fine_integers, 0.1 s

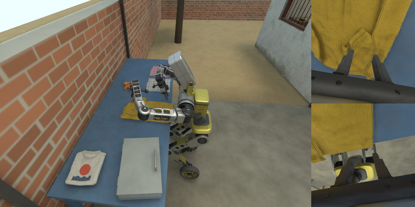R 213 -108 107, -37 3 -93, 3 -100 -5, 42. L 458 33 108, 1 0 -100, -4 100 0, 42. Base. Camera 127 1055 1013, 13 -75 -65, -99 -15 -1
21261,-10818,10713,-30448,-662,5878,4238,45765,3310,10788,-563,31358,-20,4206,0,0,0

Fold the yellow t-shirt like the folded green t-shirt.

23636,-15064,11525,-30603,-681,4991,4238,42878,6518,11699,-564,31829,2,4206,-7,0,0
